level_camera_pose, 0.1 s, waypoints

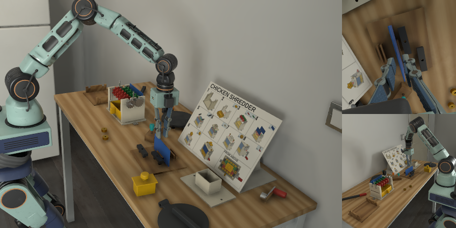R 12 702 1307, 0 100 -1, -91 -1 -43, 18. Base. Camera 827, 3 43 90, 100 -7 0
R503675577500600499409499457018 B500500500

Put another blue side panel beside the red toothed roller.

R504679577500600499410499457018
